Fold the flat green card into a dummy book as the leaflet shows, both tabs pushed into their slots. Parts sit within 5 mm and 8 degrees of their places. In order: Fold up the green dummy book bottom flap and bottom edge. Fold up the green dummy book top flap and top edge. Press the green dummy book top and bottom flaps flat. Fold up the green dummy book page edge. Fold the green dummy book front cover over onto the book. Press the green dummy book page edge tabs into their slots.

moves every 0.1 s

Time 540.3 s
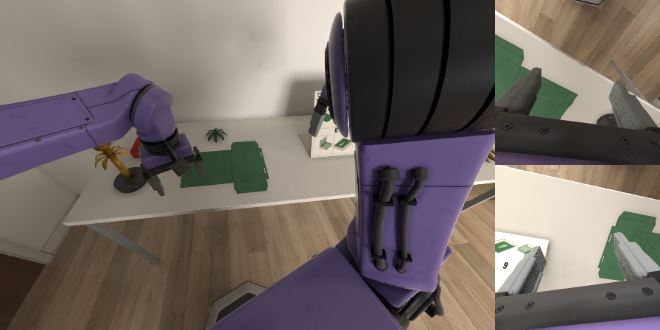C548 R555576358500600500411500455094e520508282 L452589317500600500411500454094e398530253 E472548

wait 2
L499501503502499500500
L498502509504498500500
L496504515507496500500
L494505522511494500500
L492505529514493499500
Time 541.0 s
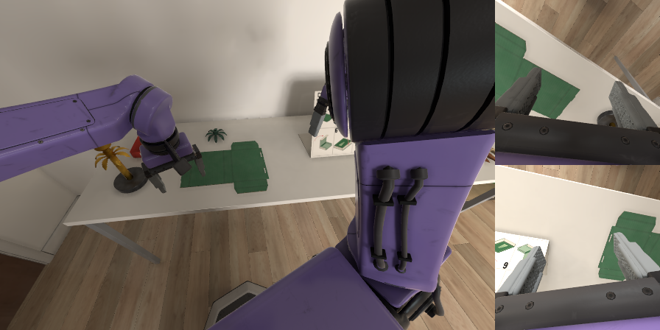C548 R555576358500600500411500455094e520508282 L451590322500600507413503451094e398531253 E472548

L492504536518492498500e494505499
L491503541521491496500e493505499
L492502546524490495500e492506498
L493499549526490492500e491508499
L495496551528490490500e490510499
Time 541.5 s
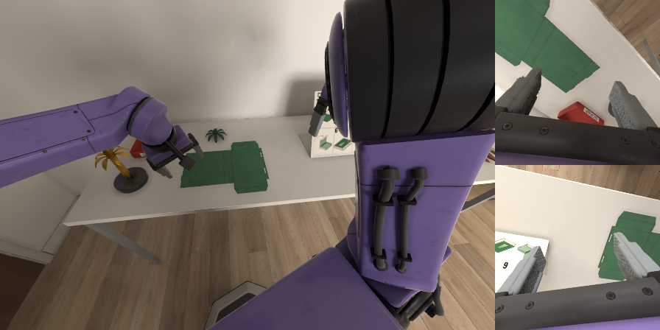C548 R555576358500600500411500455094e520508283 L448591337502595532420521444094e395534254 E472548

L497491552529491486500e488511498
L500487550530493483500e488512498
L504482547531496480500e488512498
L509477542530499478500e487512497
L514472535530504477500e488512497
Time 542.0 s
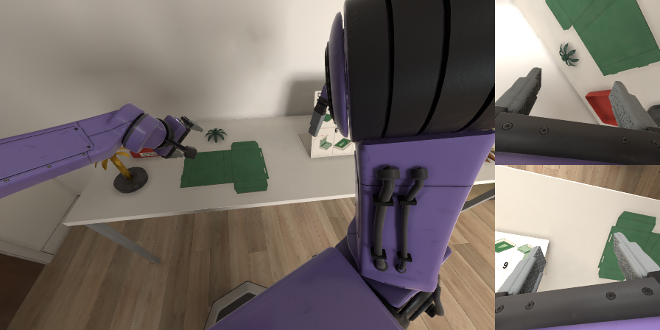C548 R555576358500600500411500455094e520508282 L449586360518568571437563455094e390538253 E472548

L520467526529510477500e489511497
L524463516528516480500e490510496
L529461505527522484500e492508496
L533462493525528489500e493506496
L536468480523534496500e494504496
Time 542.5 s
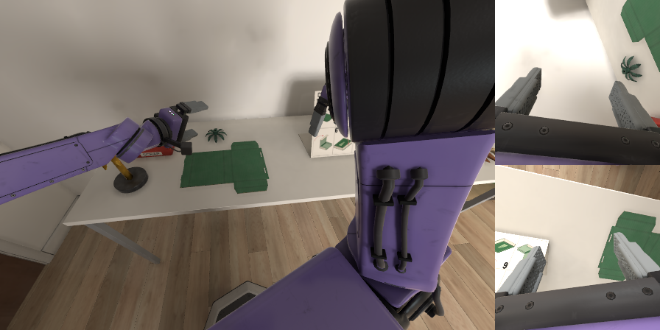C548 R555576358500600500411500455094e520508282 L459571366550528582454589498094e387541252 E472548

L535478468520538504500e496501497
L531493458516541511500e498499496
L524509450512542518500e499497496
L513525446507541525500e500496497
L500538446503538530500e501495497
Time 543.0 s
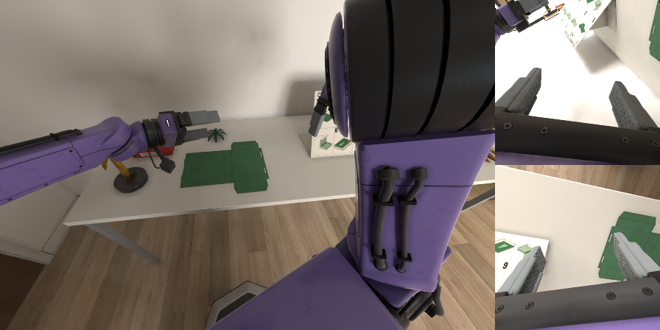C548 R555576358500600500411500455094e520508282 L471569349585523548454577545094e386541250 E472548

L485549449498534535500e501495497
L470555453495530537500e502495498
L455555459492525539500e502495498
L444552465491520540500e502495498
L437545471491516540500e502495498
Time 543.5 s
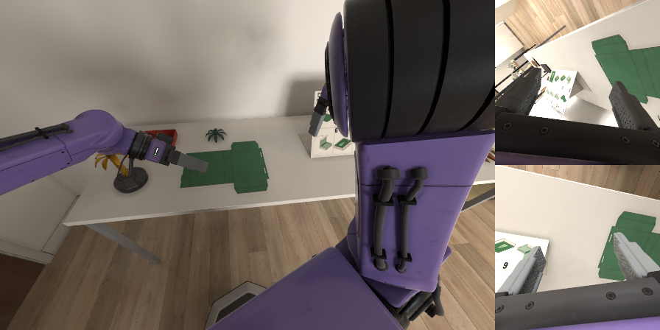C548 R555576358500600500411500455094e520508282 L458590330573567510443553563094e386539249 E472548

L433537476491512539500e503495499
L433529481492509537500e503495499
L436521486493506534500e503496500
L441514489494504530500e502496500
L449509492495503526500e502497500
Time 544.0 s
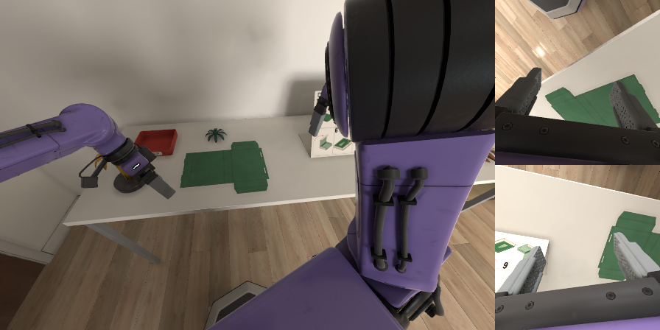C548 R555576358500600500411500455094e520508282 L431602323532595494431527567094e386538248 E472548

L458505494496502521500e502497500
L469502496498501515500e502498500
L480500498499501510500e502498500
Le501499500
hold
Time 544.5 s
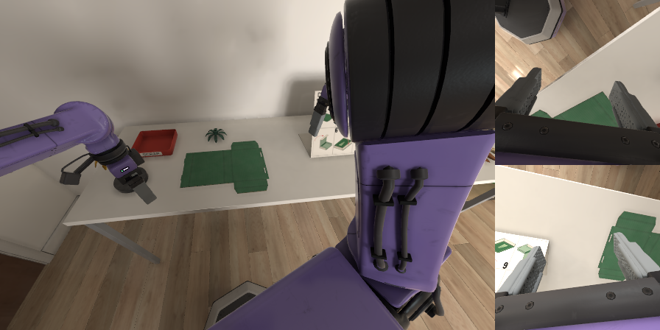C548 R555576358500600500411500455094e520508282 L419603321511599491428514568094e386537247 E472548

hold
hold
hold
R500502499499500499500
R499504499497499498500e504498502
R498508499495498497500e508497503
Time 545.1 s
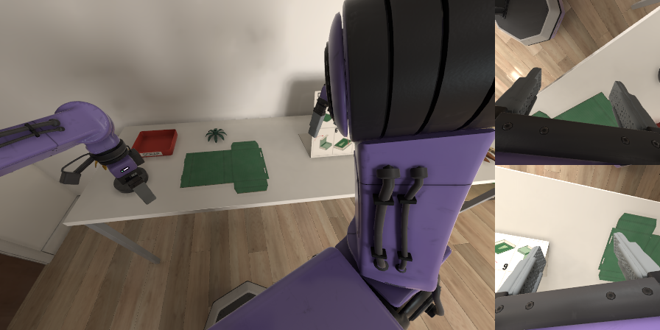C548 R555577358501600498411500454094e520508283 L419603321510599491428514568094e386537248 E472548

R496511500493496495500e513496505
R494514499492495494500e514497506
R488516499491493492500e515497507
R481518498490490491500e515498508
R473519497490487490500e514498508
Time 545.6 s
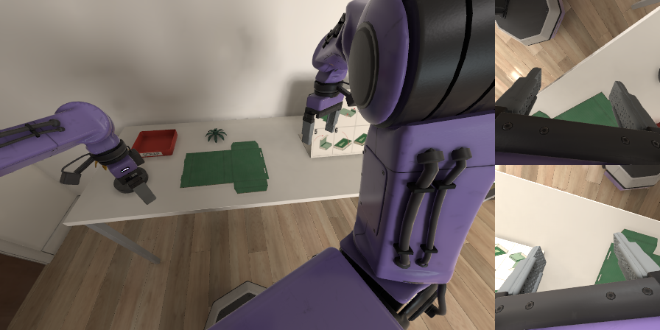C548 R550584357513598486416503445094e526507285 L419603321510599491428514568094e386537247 E472548

R465519495490485490500e513499509
R459517494492483490500e512499509
R454514494494481490500e512500509
R449510495497479490500e513500509
R444506494500477490500e513501509
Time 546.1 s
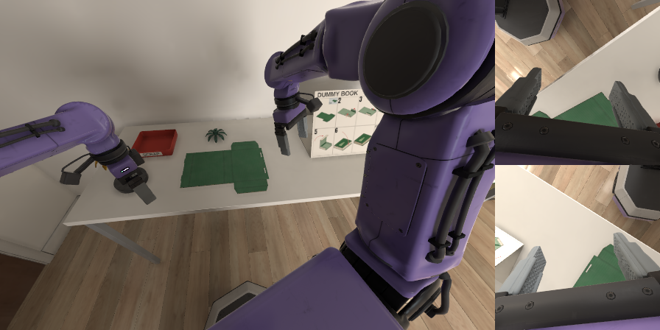C548 R532590355532593482435508425094e531507289 L419604321510599491428514568094e386537247 E472548

R438502491503475491500e512501508
R433499483504473492500e508501506
R429498473504472493500e504501505
R428496464504472494500e500502505
R429494457505472496500e498502504
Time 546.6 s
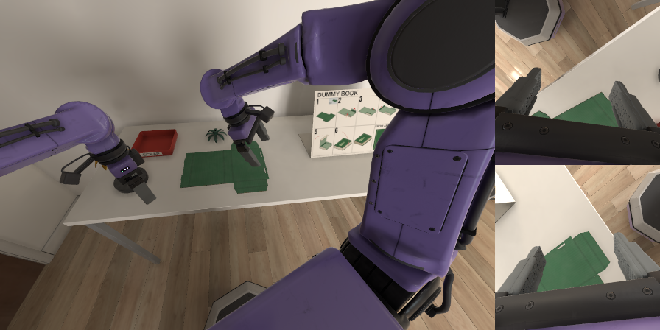C548 R506590348546589501467518407094e534507292 L419603321510599491428514568094e386537247 E472548

R431490453507472498500e498502504
R435486450508472500500e499501504
R440485447508472502500e500502505
R445488443504471505500e501504510
R451495437496469507500e503508518
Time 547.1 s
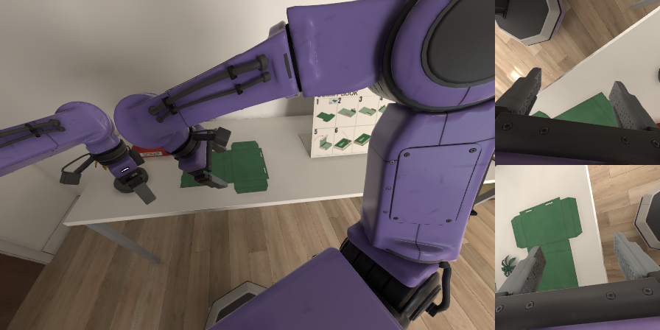C547 R478584327540587529507529405094e533508293 L419603321510599491428514568094e387537248 E472548

R459501432487467508500e506511526
R468504430481466509500e508515532
R476502433479467509500e509517534
R483497438480469510500e510518533
R488493445482472510500e510518530
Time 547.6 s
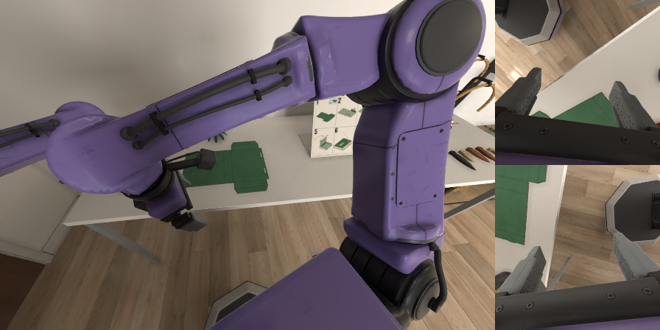C548 R464584299515596523549513414094e536514305 L419603321510599491428514568094e386537247 E472548

R492489454484476510500e510517526
R495488462487480509500e508516521
R498489471489484507500e507513517
R499491478492488505500e505511513
R500493485494492504500
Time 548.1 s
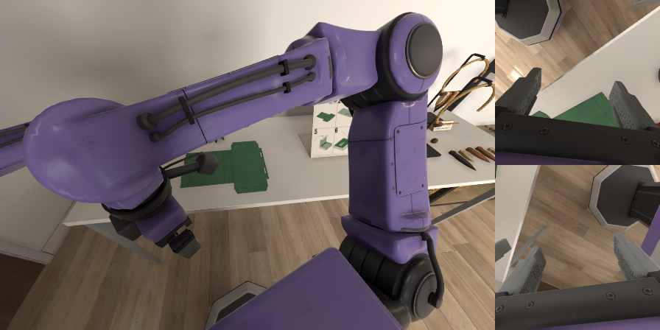C548 R461579284497600507570507429094e539519313 L419603321510599491428514568094e386537247 E472548

hold
hold
hold
hold
B500500495
B500500481
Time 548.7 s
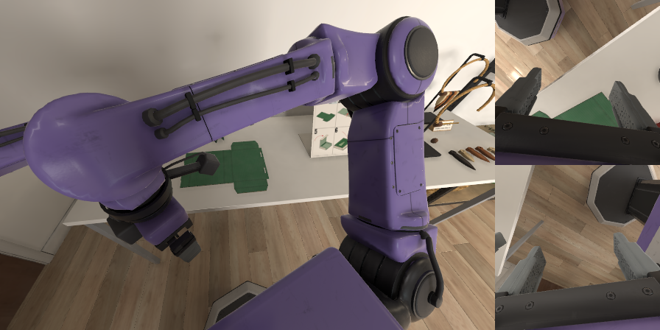C548 R461578282495600504573506432094e540520314 L419603321510599491428514568094e387537248 E472548

B500500462
L502500501 B500500448
B500500444
B500500450
B500500464
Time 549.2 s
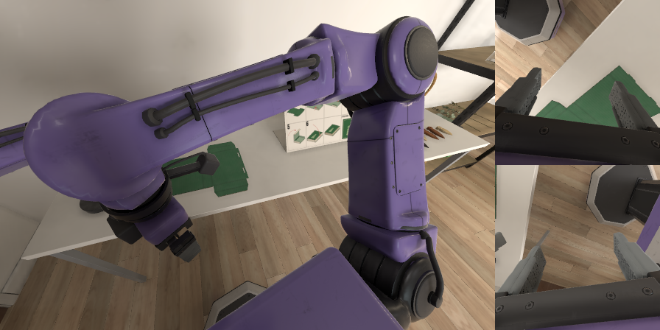C548 R461578282495600504573506432094e539520314 L419603321510599491428514568094e386537247 E472548

B501500483
L498500499 B508500497
L498500499 B521500502
B536500501
B548500500
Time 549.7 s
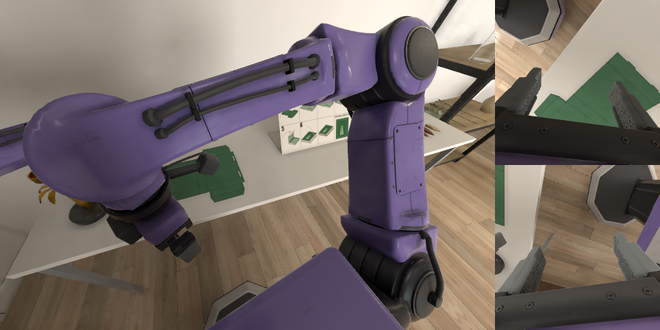C547 R461578282495600505573507432094e539521316 L418603322510599492428513568094e386537249 E472548

B556500500
L499501502499500500500 B560500500
B559500500
B554500500
B544500500
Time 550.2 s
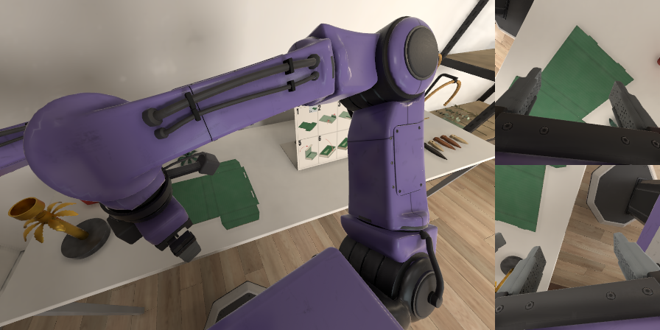C548 R461578282495600504573506432094e539520316 L419603321510599490428514568094e386537250 E472548

B531500500
L502498497 B516500500
B504500495
B499500483
B499500468
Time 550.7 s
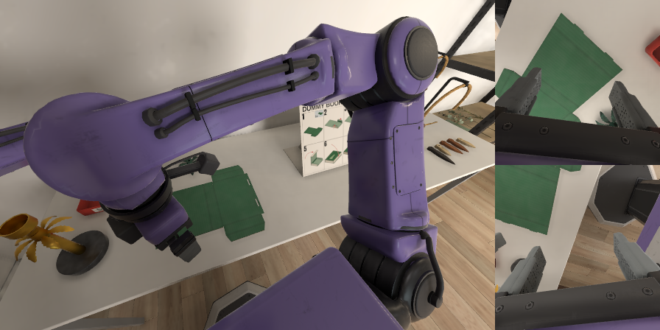C548 R461578282495600504573506432094e541520314 L419603321510599490428514568094e387537249 E472548

L501500502 B500500454
L501501503 B500500442
R501500501 B500500433
L502499500 B500500427
B500500425
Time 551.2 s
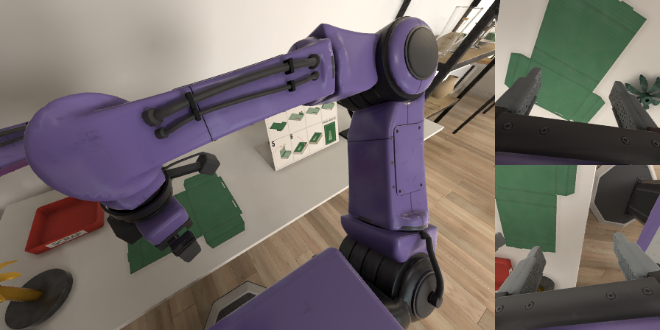C548 R461578282495600504573506432094e540520314 L419603321510599490428514568094e387537248 E472548

B500500427
B500500432
B500500439
B500500449
B500500462
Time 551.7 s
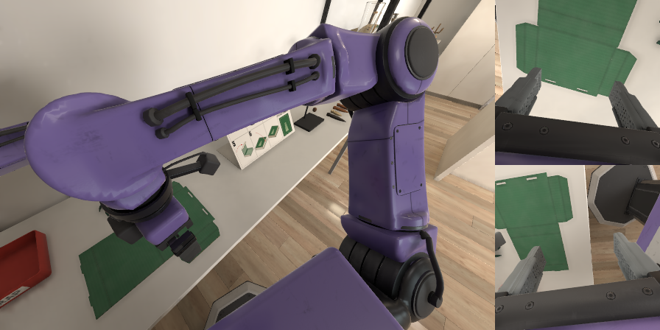C548 R461578282495600504573506432094e540520314 L419603321510599490428514568094e387537248 E472548

L499500499 B500500477
hold
R498500499 L498500498
hold
hold
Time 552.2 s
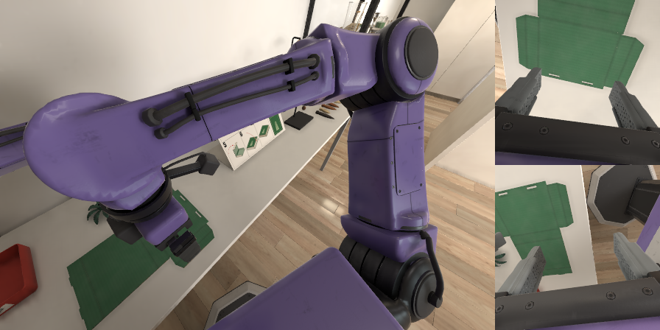C547 R461578282495600504573506432094e540520314 L419603321510599490428514568094e387537248 E472548

hold
hold
E511501
E535503
E569506
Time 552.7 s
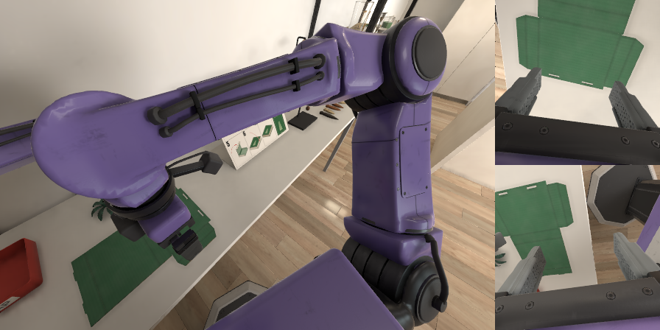C548 R463578283495600505570506429094e543520312 L422603324510599490431514571094e387537252 E475548

E602509
E627511
E640512
E638512
E622510
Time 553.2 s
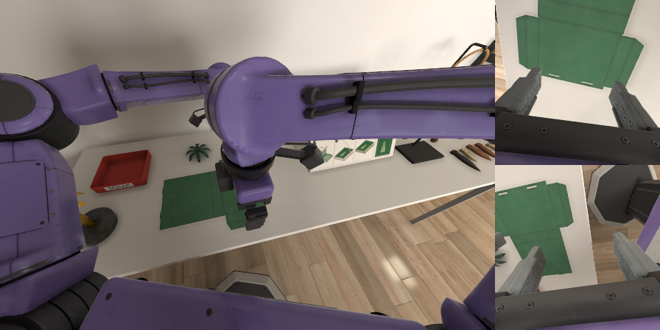C551 R498577292499600506514506401094e580519269 L490602349502599486486514598094e419536312 E511551

E594508
E558505
hold
hold
hold
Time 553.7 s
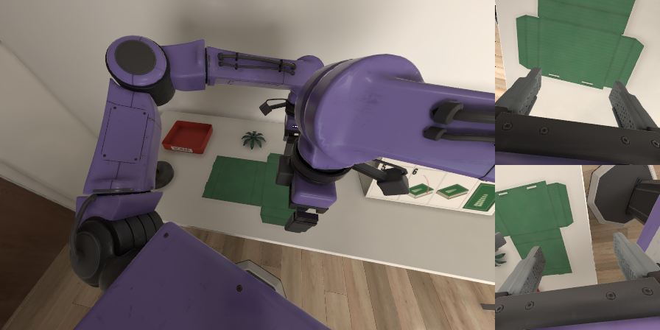C552 R517577288501600506481506402094e587519239 L528602345497599486518514597094e448535332 E530553

hold
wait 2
R500512503500500500495 L500507503500500500487
R501525507500500500489 L501515505500500500473
R502542511 L501526509
R503553515500500500495e504520523 L502533512500500500487
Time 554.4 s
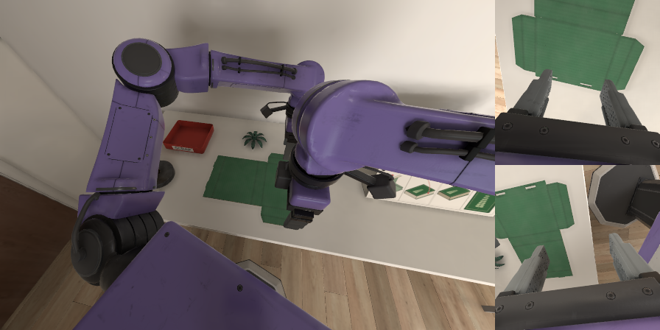C552 R517584290501600506481506402083e587521241 L528606346497599486519514597067e450537334 E530553

R503559516e504524527 L502536513
R503561517500500500494e503526528 L502537513500500500486
R503561516e501526527 L502537512
R503562516501500500495e500528527 L502537512500500500487
R502562516e499529526 L502538511
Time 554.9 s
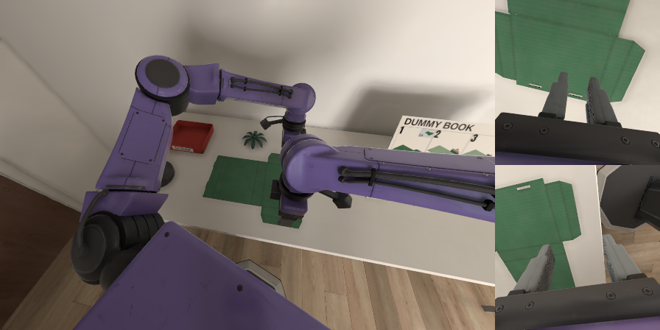C553 R519609297502600506481506402067e588532253 L529621351497599486519515597027e453545337 E530553

R502562515501500500494e497530525 L501538510501500499486
R502562514e496531524 L501539508
R502561512500500500495e496532522 L501537506501500499487
R502554508e495529519 L500533503
R501545504e497524514 L500527501
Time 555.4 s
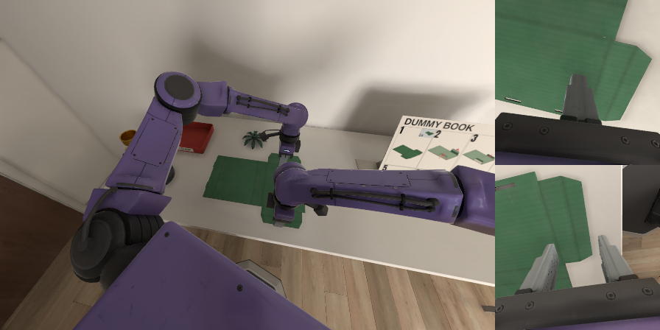C553 R520633302502600506481506402056e586545263 L530636354497599486519514597000e456553339 E530553

R501528501 L500517500
R500514500
hold
hold
hold
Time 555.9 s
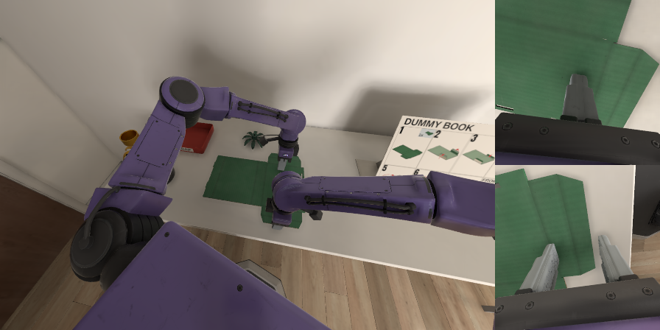C553 R520642303502600506481506402056e585549265 L530642355498599487519514597000e457555340 E530553

L500500500
R500502500501499500500 L500503500
R500506500 L500507500499499500500
R500509501 L500510500
R501510502 L500512500
R501507504 L500510500
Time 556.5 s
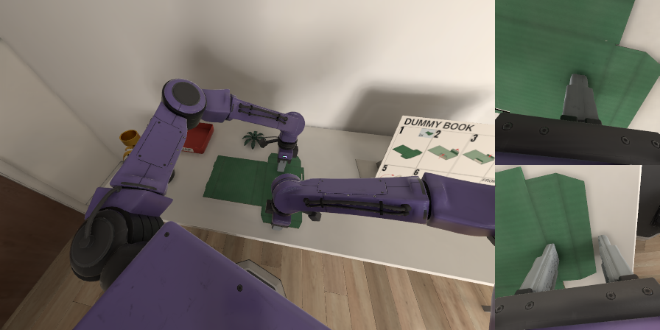C552 R520645303502600507482507402056e585550266 L530644355498599486518514597000e457557340 E530553

R501504506
R501503509
R502503512
R502502513
R502501510
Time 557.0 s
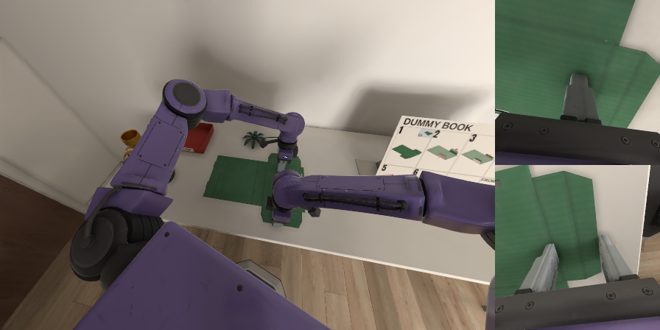C552 R520645306501600505482505402057e585551267 L530645356498599487518514597000e458557341 E530553

R501497507
R501492507
R502486508
R502482509e504493495
R503481512
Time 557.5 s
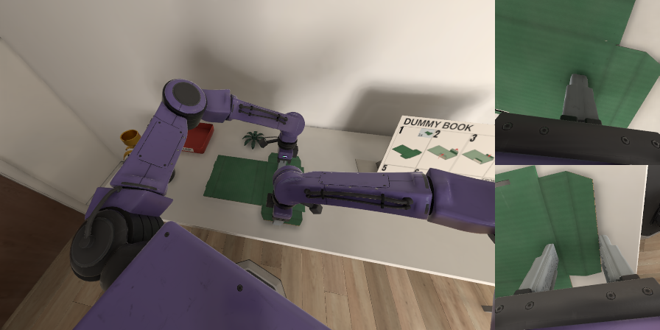C552 R520641306501600506482506402057e585549266 L530644356498599487518513597000e458557340 E530553

R503481514
R503482516
R503485517
R502489509
R500495494
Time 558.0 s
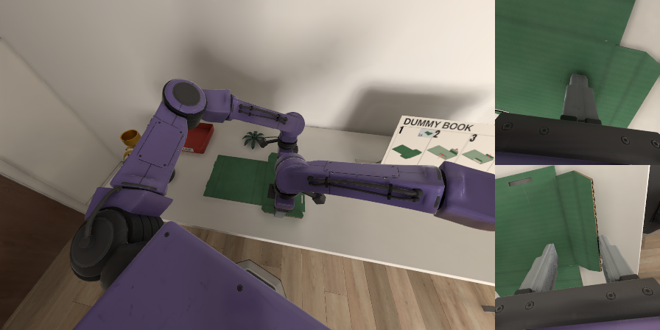C552 R521634310501600505482506402057e585547265 L530644356498599487518513597000e458557340 E530553

R497503482
R496512475e503500498
R497520482
R499526495
R501523506
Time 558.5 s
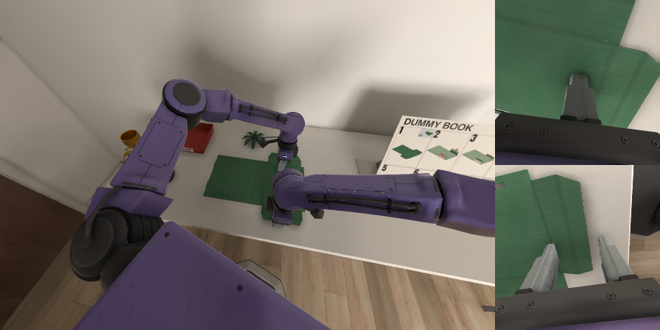C552 R520641303502600507482507402056e586547265 L530644356498599487518513597000e458557340 E530553

R502515513
R503503513
R503494512
R502488510
R503485512500500501500
